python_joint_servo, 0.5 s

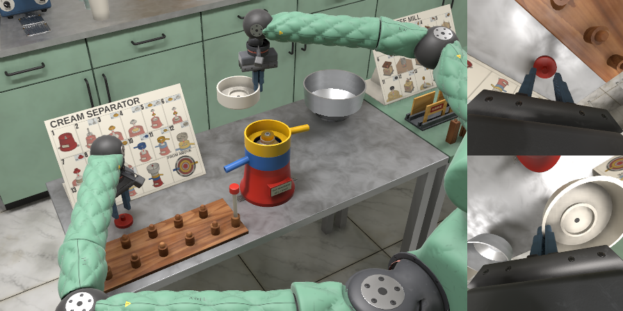R joints 111 17 -99 73 -71 93 -110, 897 20 247, 1 0 -100, 27 96 0, 3. L joints 92 66 -88 93 -89 93 -129, 795 535 52, 0 0 -100, -41 91 -1, 35. Torso joints 462. Base. Camera -320 736 1046, 71 -36 -60, -48 -88 -3
right.servo_j([1.939, 0.302, -1.719, 1.265, -1.242, 1.630, -1.919])
right.gripper.move(0.003)
left.servo_j([1.604, 1.156, -1.543, 1.621, -1.560, 1.616, -2.256])
left.gripper.move(0.035)
torso.move(0.462)
base.move(0.000, 0.000, 0.000)

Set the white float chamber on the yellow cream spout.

right.servo_j([2.008, 0.398, -1.686, 1.569, -1.178, 1.622, -1.708])
right.gripper.move(0.000)
left.servo_j([1.604, 1.155, -1.543, 1.619, -1.560, 1.616, -2.257])
